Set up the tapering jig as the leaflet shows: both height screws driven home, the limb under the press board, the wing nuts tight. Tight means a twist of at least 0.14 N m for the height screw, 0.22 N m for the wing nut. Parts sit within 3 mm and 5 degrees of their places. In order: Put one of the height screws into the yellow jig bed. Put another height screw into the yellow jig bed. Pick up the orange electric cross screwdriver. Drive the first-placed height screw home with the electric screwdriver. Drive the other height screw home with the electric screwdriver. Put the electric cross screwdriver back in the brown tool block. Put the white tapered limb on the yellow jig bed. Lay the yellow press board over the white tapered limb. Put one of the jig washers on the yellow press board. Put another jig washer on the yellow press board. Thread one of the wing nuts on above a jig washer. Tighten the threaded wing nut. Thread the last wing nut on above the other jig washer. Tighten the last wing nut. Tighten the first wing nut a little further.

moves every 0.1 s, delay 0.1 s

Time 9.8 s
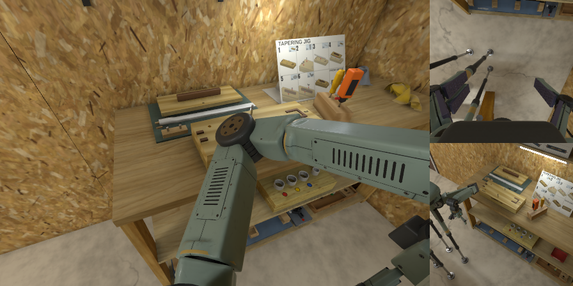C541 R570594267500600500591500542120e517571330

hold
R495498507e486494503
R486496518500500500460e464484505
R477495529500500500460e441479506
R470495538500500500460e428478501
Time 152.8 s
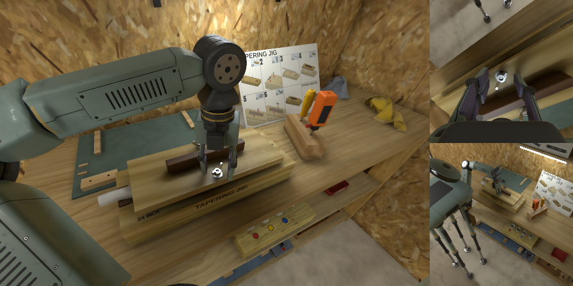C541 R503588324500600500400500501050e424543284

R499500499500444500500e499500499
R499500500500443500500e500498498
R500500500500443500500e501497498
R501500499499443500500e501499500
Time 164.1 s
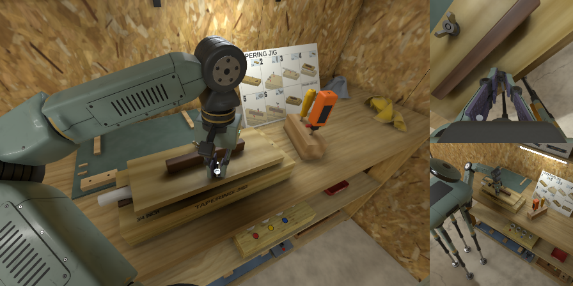C541 R503588323500600500592500462015e423552290

R500500499500535500500e500501500
hold
R500500500500502500500
hold
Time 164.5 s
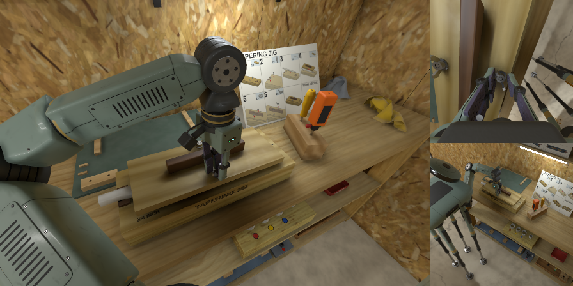C541 R503588323500600500561500421029e423554291

hold
R500500500500496500518
R500500500500477500500
R500500500500456500500
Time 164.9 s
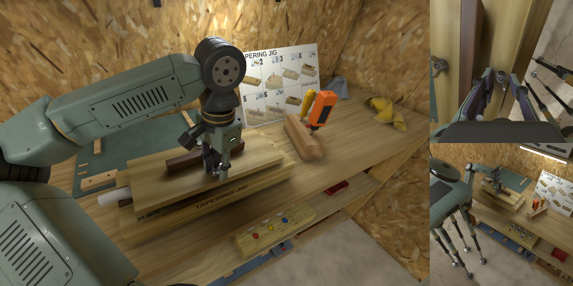C541 R503588323500600500563500422032e423554291

R500499500500446500500e502467478
R500500500500444500500e502478485
R500500501500444500500e501493495
R500500501500445499500e501499499
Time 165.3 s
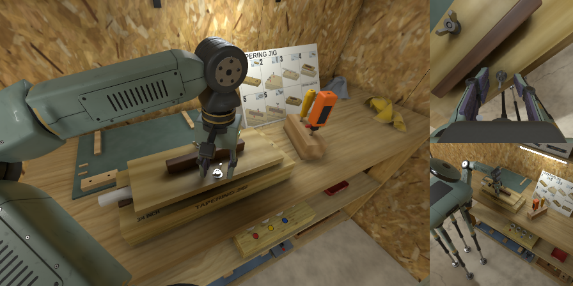C541 R503588323500600500599500483050e424544284

R500500501500443499500e500497497
R500500500500443500500e500499500
R500500500500443500500e500501501
R500500501500443500500e500505504
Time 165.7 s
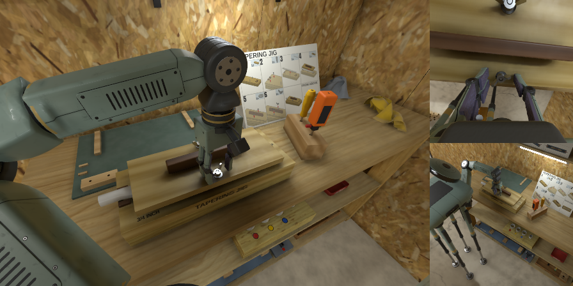C541 R503588324500600500580500560050e424543284

R500500500500444500500e500503502
R500500500500443500500e500500500
R500500500500444500500e499499499
R499500500500443500500e499501500
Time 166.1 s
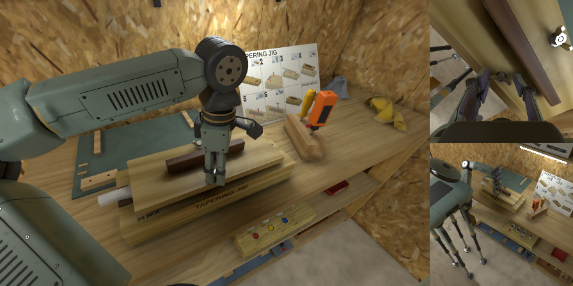C541 R504588324500600500510500599050e424543284

R499500500500445500500e499499498
R499500500500443500500e500498497
R500500500500443500500e500500500
R500500500500444500500e499501500
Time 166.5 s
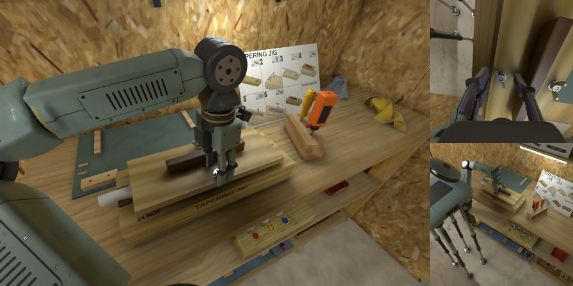C541 R503588324500600500433500574050e424543284

R500500500500444500500e499498498
R499500500500445500500e499501500
R499500500500444500500e499503501
R500500499500444500500e499503501
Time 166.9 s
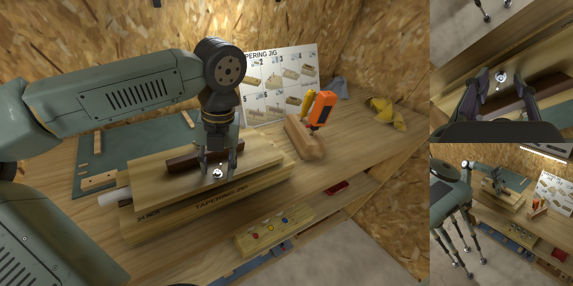C541 R503588324500600500400500490050e423543284

R500500499500444500500e500501500
R501500499500444500500e500498499
R500500500500443500500e500497498
R500500500500444500500e501496497
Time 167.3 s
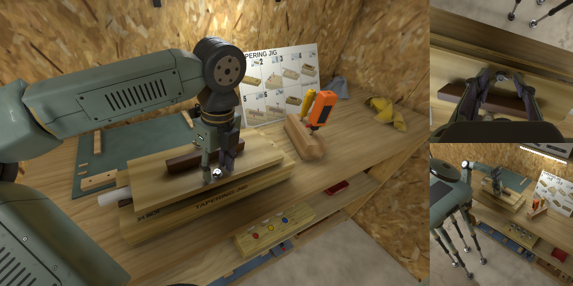C541 R503588323500600500432500427050e424543284

R500500500500443500500e502490493
R501500500500446500461
R501499500500467500500
R500500499500487499500
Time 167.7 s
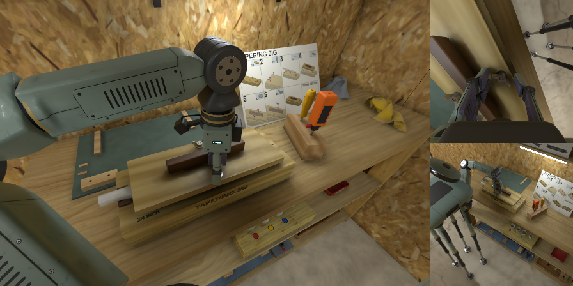C541 R503588323500600500506500400050e425538280

R500500500500497499500
hold
hold
hold
